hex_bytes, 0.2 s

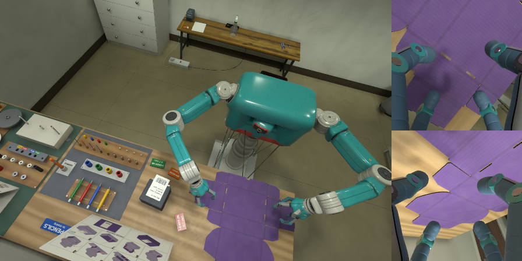R 121 950 217, 40 88 -27, 87 -45 -18, 68, tips 0 -45 123, 36 0 123, 0 36 123, -36 0 123. L 461 904 149, -41 91 0, -85 -39 35, 68, tips 0 45 124, 37 0 124, 0 -37 124, -37 0 124. Base. Camera 1077, 7 85 52, 100 -8 0

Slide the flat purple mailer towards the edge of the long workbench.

75086F9C271A7BD7E591C80086A8017F88008028007F88028088008028C45F78E76FE8738078FE8007A38008028008018007FE8017FE800801800800800
